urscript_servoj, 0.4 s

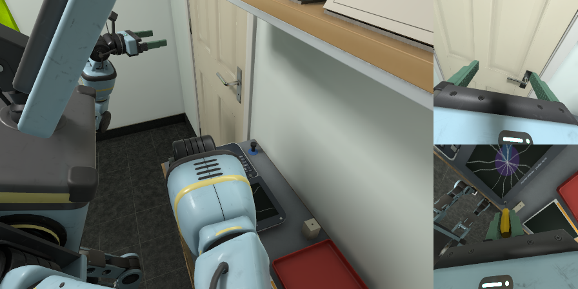R joints 140 42 -104 131 -75 80 29, 362 -149 143, 0 1 -100, 84 -55 0, 19. L joints 35 46 50 143 -134 83 16, 409 506 355, 97 24 -7, 24 -97 -3, 110. Torso joints 410. Base. Camera 290 -484 663, 24 72 -65, 94 -35 -3
servoj([2.4464, 0.7331, -1.8084, 2.2875, -1.3102, 1.3958, 0.5027]) # right
rq_move(212) # right
servoj([0.6040, 0.7950, 0.8668, 2.4936, -2.3455, 1.4443, 0.2847]) # left
rq_move(0) # left
set_torso([0.410])
set_base([0.000, 0.000, 0.0000])

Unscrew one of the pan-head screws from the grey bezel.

servoj([2.5112, 0.7233, -1.8812, 2.2859, -1.2846, 1.3423, 1.4122]) # right
rq_move(254) # right
servoj([0.6059, 0.7972, 0.8671, 2.4929, -2.3443, 1.4453, 0.2859]) # left
